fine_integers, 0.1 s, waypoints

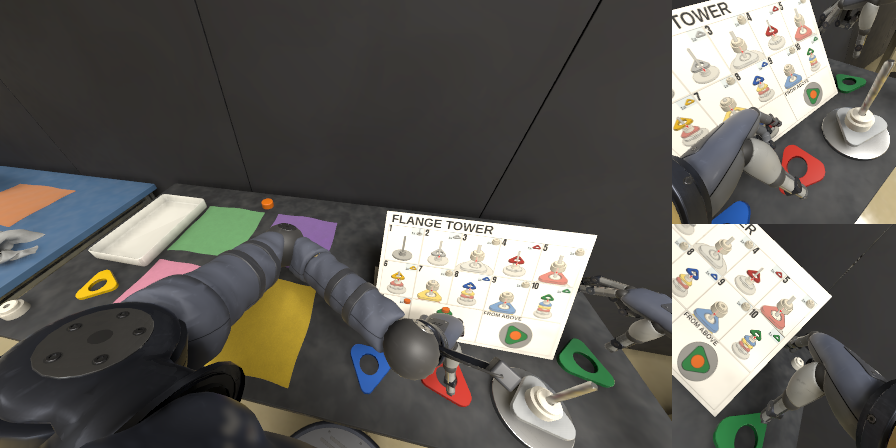R 584 -315 132, 27 20 -94, 76 56 34, 96, tips 16 -12 123, 23 106 124, 7 106 125, -10 41 66, -22 39 59. L 376 -88 88, 0 -43 -90, -100 1 0, 71, tips 15 12 123, 16 -105 124, 6 -44 74, -10 -40 66, -21 -39 59. Base. Head 30 42. Camera 123 41 587, 64 37 -67, 50 -87 0
58442,-31465,13196,13299,26335,4632,9600,1555,-1248,12296,2262,10599,12418,657,10641,12541,-974,4057,6608,-2168,3940,5939,37613,-8779,8828,19611,-19827,4493,7139,1540,1212,12301,1576,-10487,12406,590,-4368,7441,-970,-4003,6602,-2107,-3883,5919,0,0,0,5243,7325

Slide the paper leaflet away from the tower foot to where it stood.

58069,-30424,13150,13277,26403,4688,9600,1580,-1270,12322,2468,10582,12425,666,10686,12472,-977,4043,6587,-2151,3941,5943,37649,-8850,8858,19548,-19892,4449,7130,1543,1226,12337,1556,-10465,12347,589,-4367,7430,-973,-4007,6620,-2160,-3942,5956,-2,-1,3,5167,7311
